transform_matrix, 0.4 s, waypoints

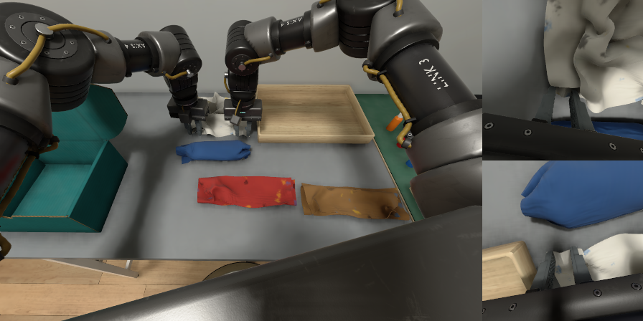R 572 -135 14, 0 0 -100, 25 97 0, 25. L 616 21 14, 0 0 -100, -38 -93 0, 24. Base. Head -14 55. Camera 119 -17 514, 56 -14 -82, -24 -97 0
right matrix: -0.968 0.252 0.004 0.572 0.252 0.968 -0.001 -0.135 -0.004 0.000 -1.000 0.014; gripper: 0.025
left matrix: 0.926 -0.379 0.000 0.616 -0.379 -0.926 0.000 0.021 0.000 0.001 -1.000 0.014; gripper: 0.024
base: 0.000 0.000 0.000
head: -0.243 0.961

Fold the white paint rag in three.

right matrix: -0.968 0.253 0.002 0.572 0.253 0.968 -0.004 -0.136 -0.002 -0.003 -1.000 0.011; gripper: 0.020
left matrix: 0.926 -0.378 0.001 0.617 -0.378 -0.926 0.000 0.021 0.001 0.000 -1.000 0.011; gripper: 0.019
